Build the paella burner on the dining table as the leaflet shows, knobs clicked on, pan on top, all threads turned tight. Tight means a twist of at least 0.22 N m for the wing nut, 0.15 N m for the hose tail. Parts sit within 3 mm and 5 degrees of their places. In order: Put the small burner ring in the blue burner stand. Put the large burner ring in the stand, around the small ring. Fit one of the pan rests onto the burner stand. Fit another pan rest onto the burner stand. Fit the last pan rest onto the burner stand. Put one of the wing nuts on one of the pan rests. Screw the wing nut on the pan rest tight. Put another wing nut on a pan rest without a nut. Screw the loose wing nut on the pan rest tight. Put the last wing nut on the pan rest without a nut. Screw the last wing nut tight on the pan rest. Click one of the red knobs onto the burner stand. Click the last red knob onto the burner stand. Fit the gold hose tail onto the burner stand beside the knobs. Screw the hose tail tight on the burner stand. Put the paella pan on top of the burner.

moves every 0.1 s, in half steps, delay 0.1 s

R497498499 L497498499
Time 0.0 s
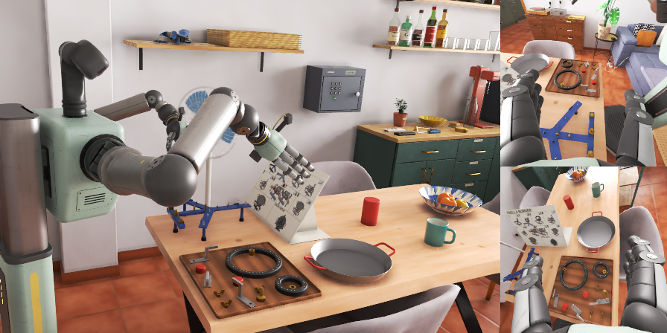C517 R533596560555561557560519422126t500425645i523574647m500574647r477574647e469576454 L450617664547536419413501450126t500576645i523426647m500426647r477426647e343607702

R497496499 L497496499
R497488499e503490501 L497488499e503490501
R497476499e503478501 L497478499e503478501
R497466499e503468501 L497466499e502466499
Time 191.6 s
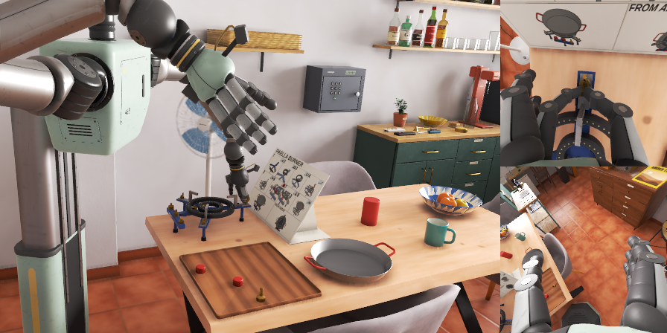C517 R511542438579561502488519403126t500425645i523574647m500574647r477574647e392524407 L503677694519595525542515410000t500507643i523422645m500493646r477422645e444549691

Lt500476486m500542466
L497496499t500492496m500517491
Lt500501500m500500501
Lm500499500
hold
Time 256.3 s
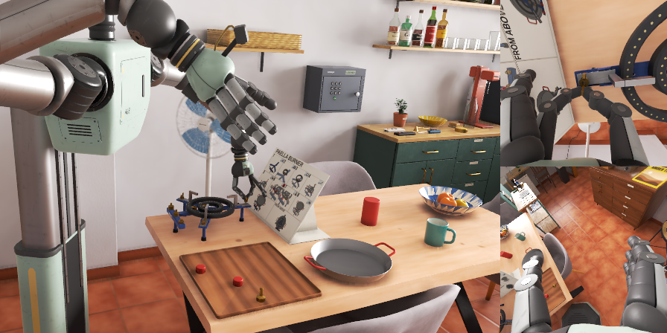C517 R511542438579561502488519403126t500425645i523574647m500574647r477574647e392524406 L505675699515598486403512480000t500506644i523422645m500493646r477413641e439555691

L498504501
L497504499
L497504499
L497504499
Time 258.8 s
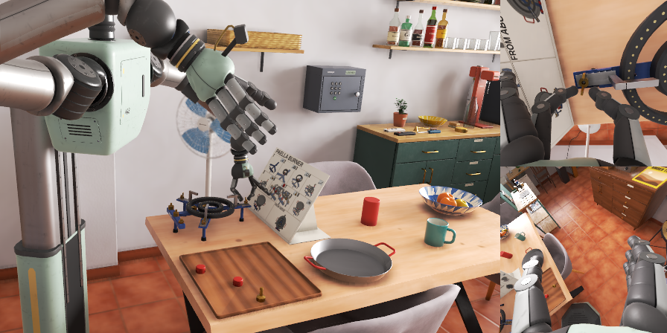C517 R511542438579561502488519403126t500425645i523574647m500574647r477574647e392524406 L505677699515598486403512480016t500517645i523401632m500484646r477402633e440556691

L499462498501502504500r500496496
L503466497503504514500i500499499
L504482494503508525500
L506494489503510529500
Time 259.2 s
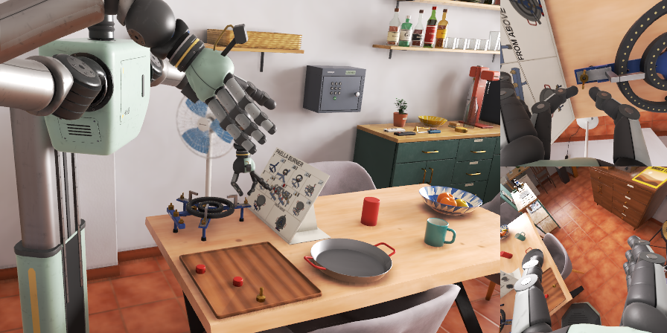C517 R510541438579561502488519403126t500425645i523574647m500574647r477574647e392524406 L505671699505599488401503484016t500517645i523398629m500484646r477402633e443557690

L508498486501510532500r500496496
L508502486502510533500
L504504488503508529500r500494494
L503500490503506518500
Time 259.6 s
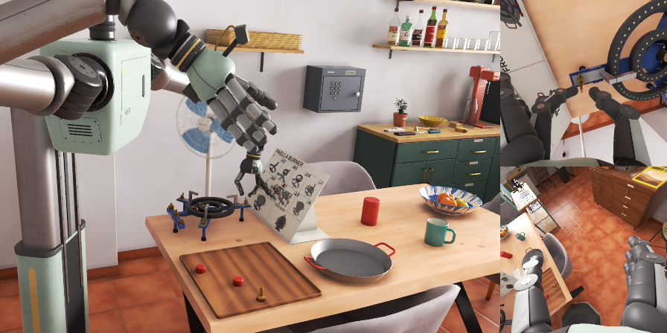C517 R511542438579561502488519403126t500425645i523574647m500574647r477574647e392524406 L507671697484598489402483490016t500517645i523398629m500484646r477402633e456563683

hold
Lr500496496
L496498500
hold
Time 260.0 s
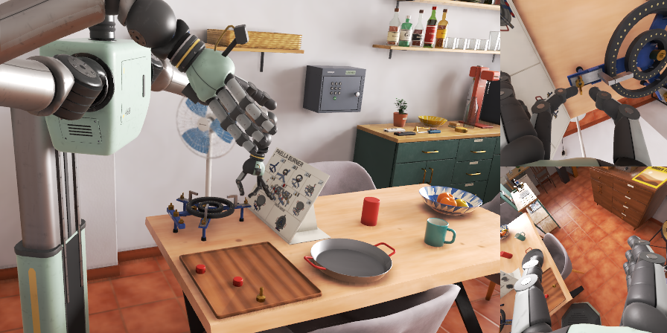C517 R511541438579561502488519403126t500425645i523574647m500574647r477574647e391524407 L507671696478597490403477491016t500517645i523398629m500484646r477401632e464566678

L499500498
L499508498498500501500
L499516498r500496496e518504487
L499520498e518504487
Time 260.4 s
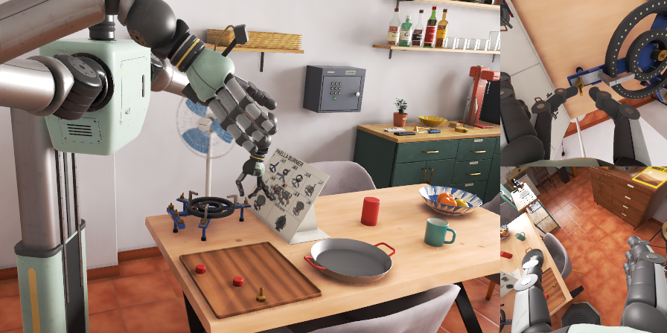C517 R511542438579561502488519403126t500425645i523574647m500574647r477574647e392524406 L507672696478597490403477491016t500517645i523398629m500484646r477402633e465567677

L500516500499506498500e515504490
L497510499492540495500
L497502499482578492500r500495495
L498498501479596489500r500496496
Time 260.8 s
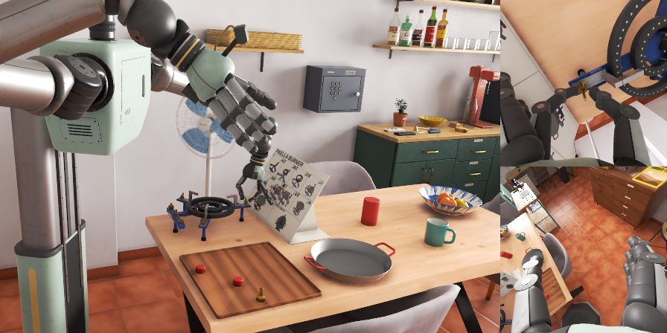C517 R511542438579561502488519403126t500425645i523574647m500574647r477574647e392524407 L507676696478597489403479513016t500517645i523398629m500484646r477402633e467567676

L500498500478600487500
L497498499479600489500
L497498499479602489500
L500498500478600487500
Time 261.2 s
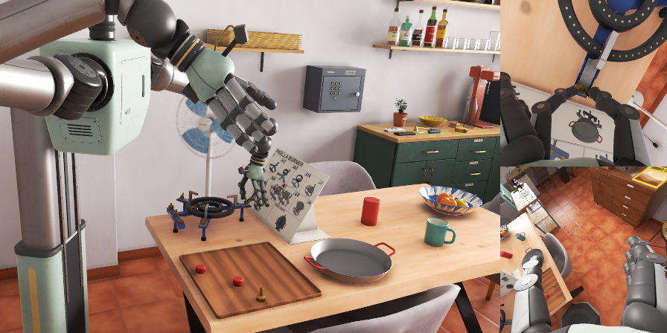C517 R511542438579561502488519403126t500425645i523574647m500574647r477574647e392524407 L507676696478597489446497584016t500518645i523398629m500484646r477402633e468565676

L500498500478600487500r500496496
L499498498479598489500
L499498498479600489500
L499500498479600489500
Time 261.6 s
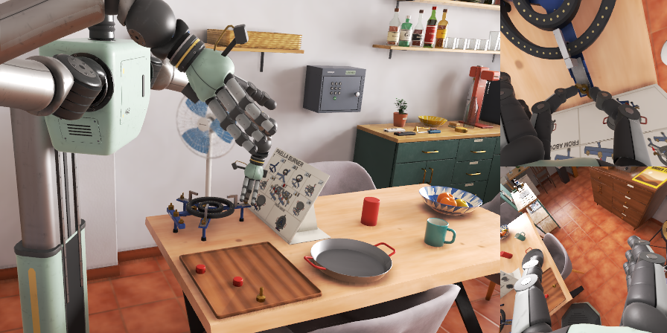C517 R511542438579561502488519403126t500425645i523574647m500574647r477574647e392524407 L507675696478597489508513599016t500518645i523398629m500484646r477402634e469563676

L499500498479600489500r500496496
L499498498479600489500
L499498498478600487500
L497498499479598489500
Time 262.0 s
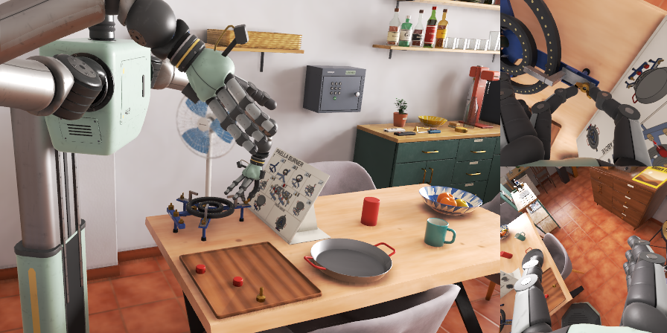C517 R511542438579561502488519403126t500425645i523574647m500574647r477574647e392524407 L507676696478597490574524563017t500518645i523398629m500484646r477403634e470561676

L497498499479598489500
L499498498479598489500r500496497
L497496499481590490500t500502500m500498500
L497480499490544495500t500502501
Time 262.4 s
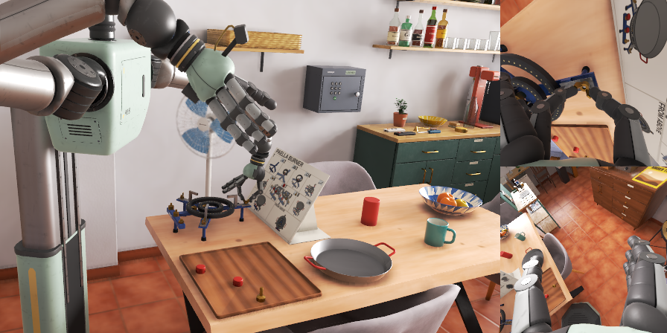C517 R511542438579561502488519403126t500425645i523574647m500574647r477574647e392524407 L507675696478597490597522493017t500518645i523398629m500483646r477402633e471558676

L496466501502490499500m500498500r500496496
L496474501508466503500t500501500m500499500
L496490500508464503500r500496497
L497498499508464503500r500497498
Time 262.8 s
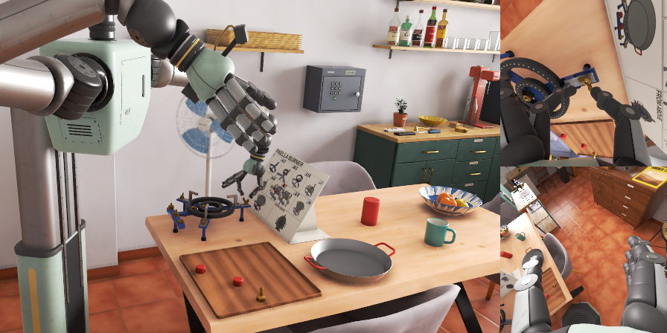C517 R511541438579561502488519403126t500425645i523574647m500574647r477574647e392524407 L507671696478597489598522497021t500520645i523397629m500481647r477401632e469555678

L500498500508464503500r500497497
L499498498508464505500
L497498499508460505500r500498498
L496498500514434508500
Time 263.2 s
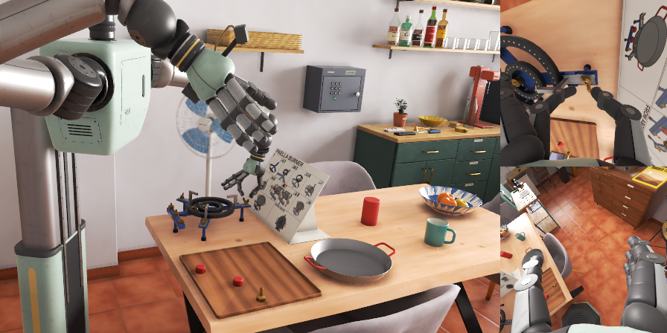C517 R511542438579561502488519403126t500425645i523574647m500574647r477574647e392524406 L507671696478597490594524525021t500520645i523397629m500481646r477400631e468556678

L497498499521408509500
L497498499521398511500
L498498501522394513500
L498498501524394512500
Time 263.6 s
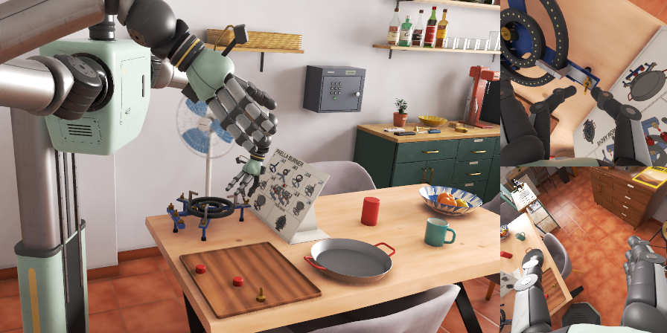C517 R511541438579561502488519403126t500425645i523574647m500574647r477574647e392524407 L507671696478597489546520587021t500520645i523397629m500481646r477399631e467559678

L497498499524392512500
L497498499524394512500
L497498499524394512500t500498500m500501500r500499499
L497498499523392510500t500497499m500504499
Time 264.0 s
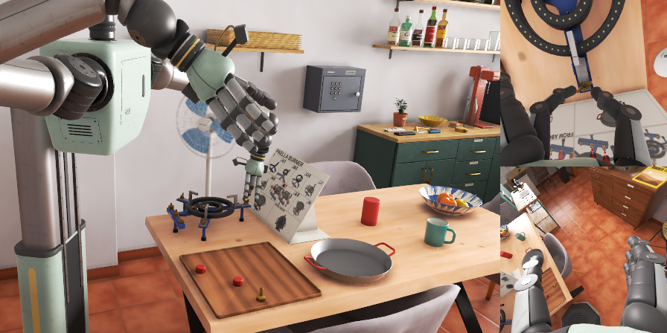C517 R511542438579561502488519403126t500425645i523574647m500574647r477574647e392524407 L507671696478597490477505597021t500520645i523397629m500481646r477399631e466561678

L497498499523392510500t500489496i500504503m500516494r500501500
L496498500522394513500t500498500i500499500m500502500r500498498
L497500499522392513500t500494498i500501501m500508497r500498498
L499500498524394512500t500503502i500498498m500494503r500497498e505498496
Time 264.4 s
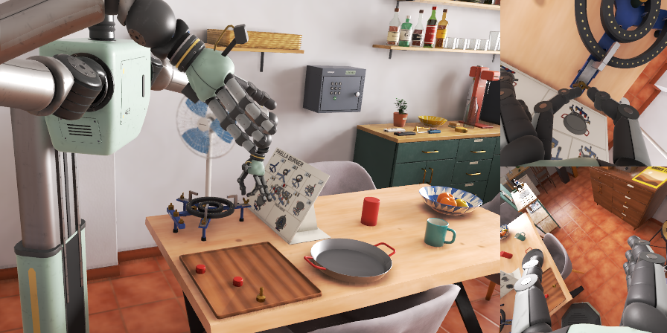C517 R511541438579561502488519403126t500425645i523574647m500574647r477574647e392524407 L507671696478597489410484540008t500515644i523398630m500489644r477401633e466564678

L497502499521402511500t500503501
L497514499510454505500i500499499r500496496
L497530499497514497500
L499522498486562492500r500498498
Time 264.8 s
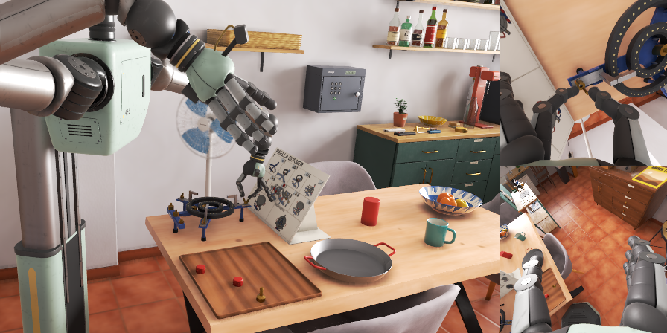C517 R511542438579561502488519403126t500425645i523574647m500574647r477574647e392524406 L507675696478597489402478505014t500517645i523397629m500485646r477398630e467566676

L500506500481594488500
L500500500478606487500
L497500499476608488500
L499498498476608488500
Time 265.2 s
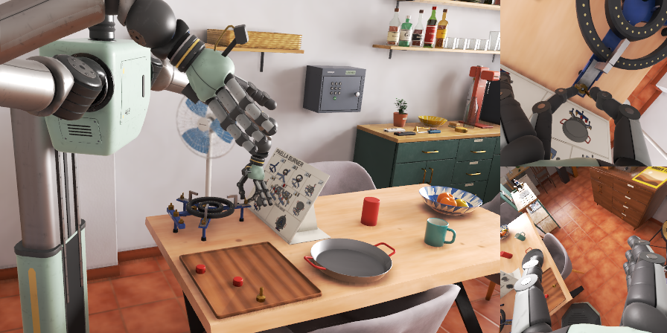C517 R511542438579561502488519403126t500425645i523574647m500574647r477574647e392524406 L507676696478597489432492573016t500518645i523397629m500484647r477397629e468565676

L498498501476608488500t500499500e508482499
L498498501476608488500
L499498498478606487500
L499500498478606487500t500499500
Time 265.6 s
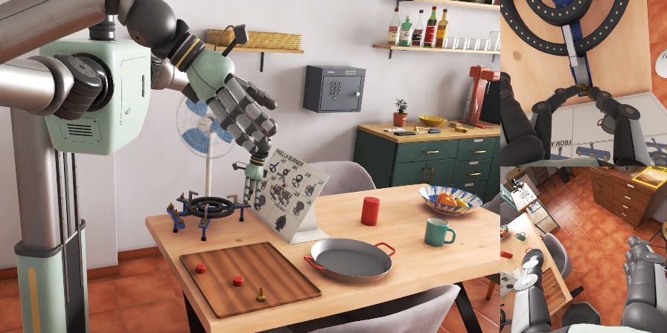C517 R511542438579561502488519403126t500425645i523574647m500574647r477574647e392524406 L507676696478597489495510599017t500518645i523397629m500484647r477397629e469562676

L499498498476608488500
L499498498476608488500
L499500498476608488500t500498500
L499498498476608488500
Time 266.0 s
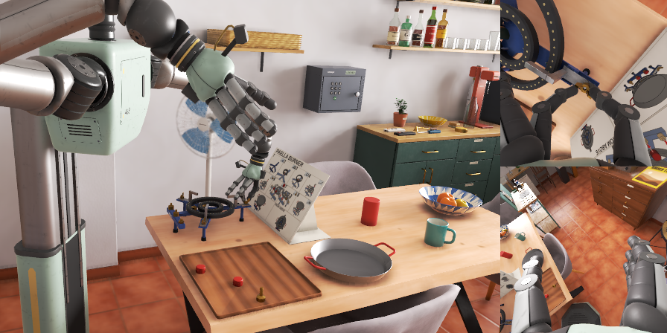C517 R511542438579561502488519403126t500425645i523574647m500574647r477574647e392524407 L507676696478597489576524560016t500518645i523397629m500484647r477397629e470559676

L497498499478606487500
L497498499478606487500e500498500
L497494499479596489500t500501500m500499500
L496480500490548495500t500503500m500498500e493494505
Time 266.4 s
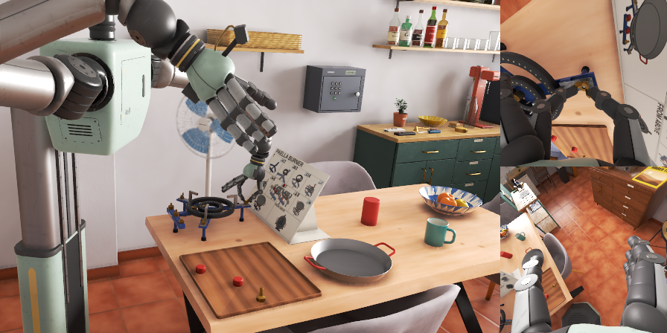C517 R511542438579561502488519403126t500425645i523574647m500574647r477574647e392524407 L507676696478597489598521494016t500517645i523397629m500483647r477397629e471557676

L497466499500496500500m500497500e485490512
L496476500503482503500m500498500e493492505
L496490501e503498497
hold
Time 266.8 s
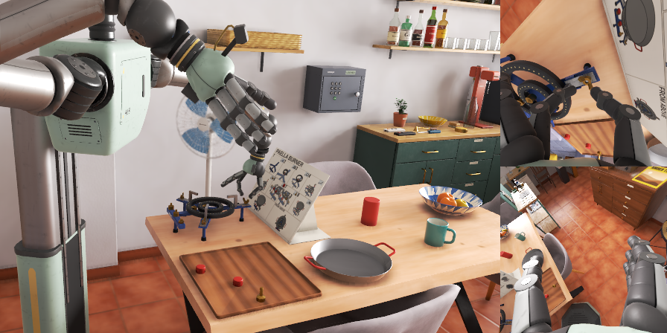C517 R511541438579561502488519403126t500425645i523574647m500574647r477574647e392525406 L507671696478597489597521489021t500520645i523397629m500481647r477397629e469555678

hold
Lm500501500
hold
L497498499507476502500
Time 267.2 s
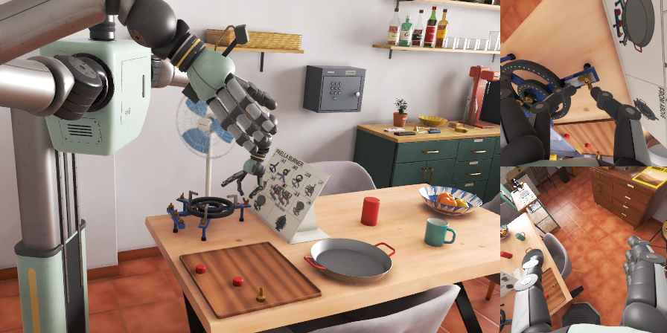C517 R511542438579561502488519403126t500425645i523574647m500574647r477574647e392525406 L507671696477597489597521489021t500520645i523397629m500481647r477397629e469555678

L497498499515432507500
L497498499521402511500
L498498501523394510500
L497498499524394512500
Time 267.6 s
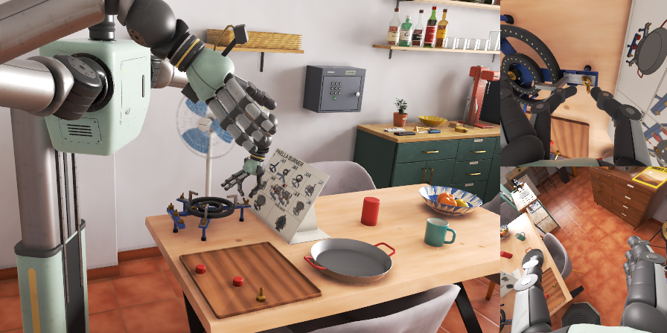C517 R511541438579561502488519403126t500425645i523574647m500574647r477574647e392525406 L507671696478597490587525542020t500520645i523397629m500482647r477397629e468557678

L496498500522392513500
L497498499524392512500
L497498499524392512500
L498498501524392512500
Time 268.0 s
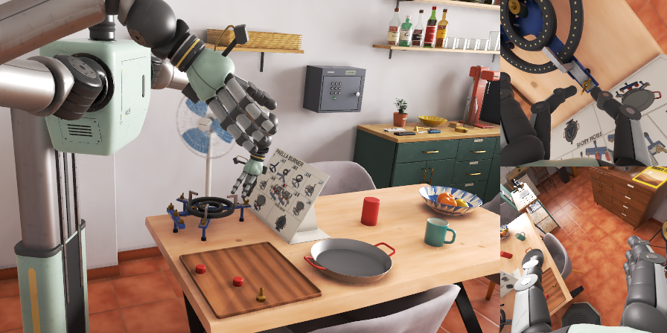C517 R511542438579561502488519403126t500425645i523574647m500574647r477574647e392525406 L507671696478597490526516595020t500520645i523397629m500482647r477397629e467560678

L498498501523394510500
L497498499523394510500t500498499m500503499
L497498499521394511500t500493497i500502502m500511496r500503503
L497498499522394513500t500498499i500500501m500503499r500500501
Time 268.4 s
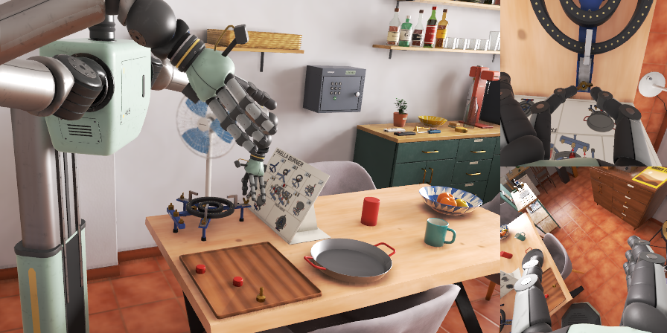C517 R511542438579561502488519403126t500425645i523574647m500574647r477574647e392525406 L507671696478597489440495580015t500518644i523398629m500485646r477398629e465563678

L497500499524392512500t500493498i500503503m500509497r500503503e505508496
L497500499524394512500t500501501i500499500m500496502r500499499
L497498499524394512500e503498497
L497508499515426507500
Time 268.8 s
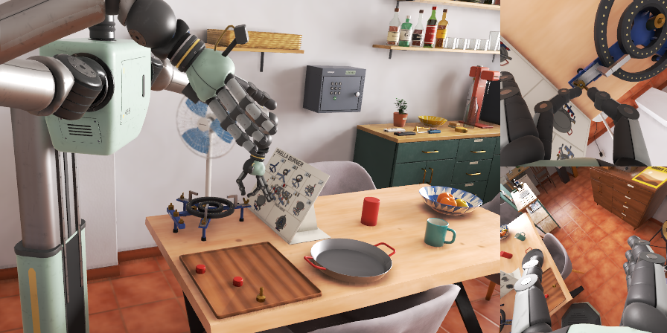C517 R511542438579561502488519403126t500425645i523574647m500574647r477574647e392524406 L507671696478597490403479510011t500516644i523399631m500487646r477399631e466564678

L499524498503484501500t500502501r500498498
L497528499490540495500
L499514498483580489500
L497502499479600489500
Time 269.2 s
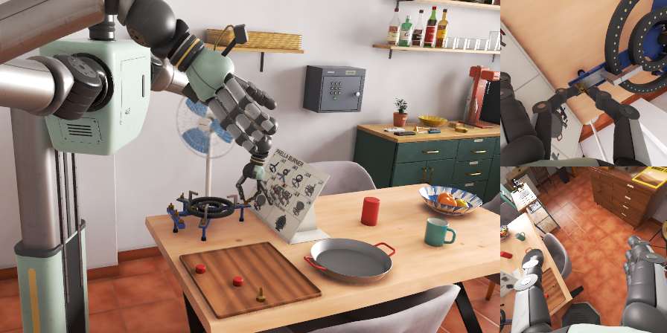C517 R511542438579561502488519403126t500425645i523574647m500574647r477574647e392524406 L507676696478597489404480520015t500518645i523398629m500484647r477399631e468566675

L498498501478606487500r500497497
L498498501478608487500
L498498501476608488500
L500498500476608488500t500499500
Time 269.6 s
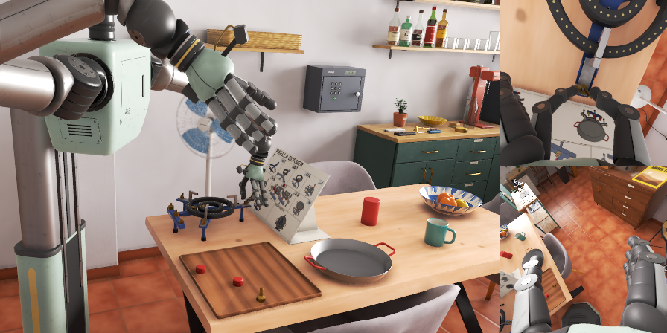C517 R511542438579561502488519403126t500425645i523574647m500574647r477574647e392524406 L507676696478597490448497585017t500518645i523397629m500484647r477399631e468564676

L499500498476608488500
L499498498476608488500
L499498498476606488500
L499498498478606487500
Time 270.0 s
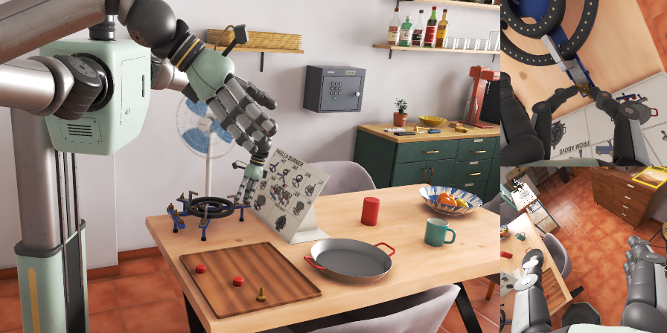C517 R511542438579561502488519403126t500425645i523574647m500574647r477574647e392524406 L507676696478597489535518592017t500518645i523397629m500484647r477399631e469561676

L499498498478606487500
L497498499476606488500t500499500
L499500498476608488500
L499498498476608488500
